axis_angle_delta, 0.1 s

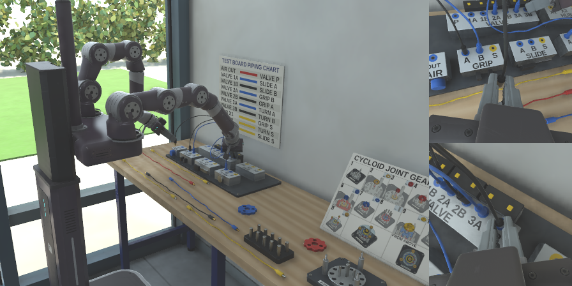R 690 -44 812, 48 44 -76, 67 -74 0, 12. L 451 140 893, 69 -30 -66, -40 -92 -1, 11. Base. Camera -546 -1552 1517, 56 76 -31, 81 -59 1

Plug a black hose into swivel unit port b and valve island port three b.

right position: -0.1 0.0 -0.2; rotation: -0.81 0.56 -0.18 0.4; gripper: 0.0
left position: 0.0 0.0 0.0; rotation: 0.74 -0.67 -0.07 0.1; gripper: 0.0
